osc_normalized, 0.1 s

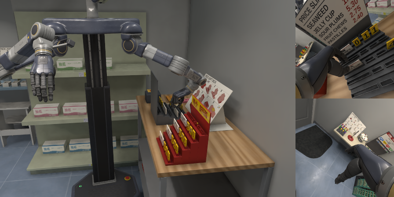R 532 -191 415, 0 0 -100, 100 0 0, 96, tips 15 -12 123, 21 106 124, 4 106 125, -13 107 122, -28 104 102. L 74 507 107, -2 -16 -99, 12 98 -16, 12, tips 15 -33 124, 24 -60 125, 6 -60 125, -10 -41 66, -21 -39 59. Base. Camera 1415 -48 700, -91 24 -35, 25 97 1

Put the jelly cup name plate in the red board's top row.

[0.000, 0.000, 0.000, 0.000, 0.000, 0.000, -1.00, 0.000, 0.000, 0.000, 0.000, 0.000, 0.000, 0.000, 0.000, 0.000, 0.000, 0.000, 0.000, 0.000, 0.000, 0.000, 0.003, -0.004, 0.001, 0.000, 0.000, 0.000, 0.74, 0.000, 0.000, 0.000, 0.000, 0.000, 0.000, 0.000, 0.000, 0.000, 0.000, 0.000, 0.000, 0.000, 0.000, 0.000, 0.000, 0.000, 0.000]
